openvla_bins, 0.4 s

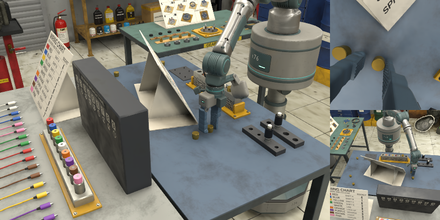R 180 58 1304, 2 86 50, 78 -33 53, 40. Base. Camera 726, -2 -87 -50

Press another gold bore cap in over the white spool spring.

128 129 128 128 128 128 0 128 128 128
